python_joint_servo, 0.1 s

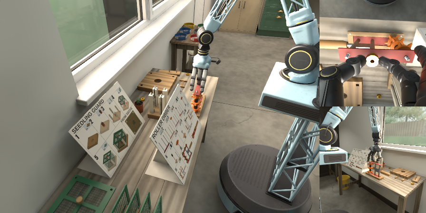R joints 15 27 25 131 -25 27 -72, 537 60 194, 0 0 -100, -22 98 0, 24, tips 0 -26 175, 30 94 176, 0 22 178, -30 95 176. Torso joints 518. Camera 125 1133 877, 44 -66 -61, -84 -54 -3
arm.servo_j([0.257, 0.472, 0.439, 2.279, -0.441, 0.468, -1.250])
arm.gripper.move(0.024)
arm.move_thumb(0.000, -0.026, 0.175)
arm.move_index(0.030, 0.094, 0.176)
arm.move_middle(0.000, 0.022, 0.178)
arm.move_ring(-0.030, 0.095, 0.176)
torso.move(0.518)

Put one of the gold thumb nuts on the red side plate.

arm.servo_j([0.257, 0.471, 0.439, 2.279, -0.441, 0.468, -1.250])
arm.gripper.move(0.009)
arm.move_thumb(0.000, -0.020, 0.174)
arm.move_middle(0.000, 0.012, 0.175)
